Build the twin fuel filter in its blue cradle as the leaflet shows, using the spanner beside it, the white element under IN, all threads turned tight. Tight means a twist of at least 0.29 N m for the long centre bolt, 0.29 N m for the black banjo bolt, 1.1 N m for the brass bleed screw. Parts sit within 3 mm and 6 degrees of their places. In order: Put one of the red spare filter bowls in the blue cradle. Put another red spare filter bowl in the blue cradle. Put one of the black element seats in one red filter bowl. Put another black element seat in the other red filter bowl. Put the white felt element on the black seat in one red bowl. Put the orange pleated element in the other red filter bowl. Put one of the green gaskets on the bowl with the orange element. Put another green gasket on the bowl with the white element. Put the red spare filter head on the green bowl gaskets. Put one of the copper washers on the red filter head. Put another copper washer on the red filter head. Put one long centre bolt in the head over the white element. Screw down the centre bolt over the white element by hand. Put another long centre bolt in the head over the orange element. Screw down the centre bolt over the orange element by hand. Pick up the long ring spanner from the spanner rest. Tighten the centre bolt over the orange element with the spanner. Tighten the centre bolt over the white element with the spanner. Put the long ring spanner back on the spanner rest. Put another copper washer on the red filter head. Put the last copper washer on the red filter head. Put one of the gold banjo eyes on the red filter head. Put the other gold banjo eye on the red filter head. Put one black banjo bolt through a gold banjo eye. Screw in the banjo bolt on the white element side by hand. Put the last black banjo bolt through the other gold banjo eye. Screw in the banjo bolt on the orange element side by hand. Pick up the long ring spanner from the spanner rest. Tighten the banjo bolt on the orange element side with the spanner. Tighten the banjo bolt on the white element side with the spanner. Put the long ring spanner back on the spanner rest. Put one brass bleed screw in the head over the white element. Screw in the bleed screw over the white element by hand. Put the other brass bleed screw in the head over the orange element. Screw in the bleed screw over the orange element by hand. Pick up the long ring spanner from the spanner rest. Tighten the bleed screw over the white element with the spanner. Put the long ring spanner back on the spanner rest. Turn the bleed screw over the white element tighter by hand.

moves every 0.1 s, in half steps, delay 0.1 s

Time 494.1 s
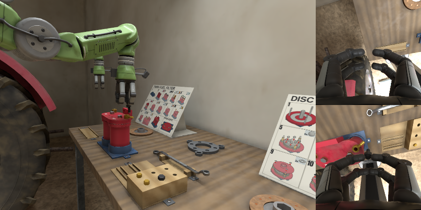C508 R463526427496600495550498413011t518486631i518513631m482506629r482494630e420478369 L406521542500600500533500406015t519515631i518484631m482485631r482516631e371471474

R449476585498428504500
R451478584496428505500
R451482581496430505500
R454492579496434505500
R458506571499440506500
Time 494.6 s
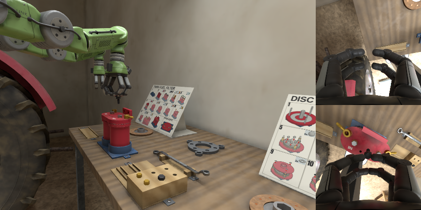C508 R450522450498599487592497461011t518486631i518513631m482506629r482494630e420468387 L406521542500600500533500406015t519515631i518484631m482485631r482516631e371471474

R468528554499454506500
R480544533501470504500
R491534512501486502500
R497514500
R501502494
